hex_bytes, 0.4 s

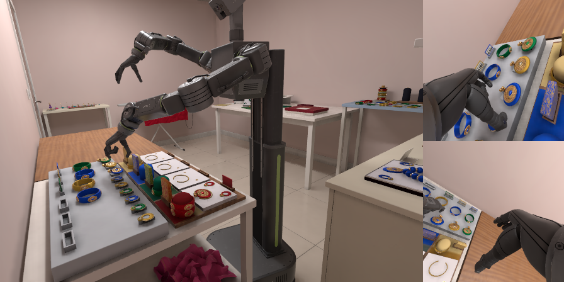R -384 4 1140, 0 100 0, -94 0 -34, 81, tips 13 -10 103, 18 89 104, 3 90 105, -11 90 102, -24 88 86. L -395 300 909, 1 100 0, 100 -1 5, 40, tips 13 -3 100, 13 -74 99, 5 -36 63, -9 -33 56, -18 -32 50. Base. Camera 378, -1 27 96, 100 5 0

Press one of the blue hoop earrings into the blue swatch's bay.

8058028008008008000008008008008008008008008008008008008008008008005918829468127FAB569838077E87F28017FB80680D8007F58017F4802800800800800800800
